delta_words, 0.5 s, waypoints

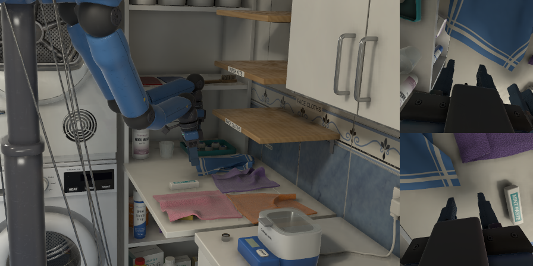R -2 610 1946, 17 99 3, 18 0 -98, 42. L -7 570 2129, 0 100 -1, 41 -1 -91, 44. Base. Camera 677, 1 25 97, 100 -3 0

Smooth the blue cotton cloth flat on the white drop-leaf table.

R right 25 down 17 away 34 tipaway 1 cw 2 tipright 2 L left 1 away 4 cw 16 B500500500
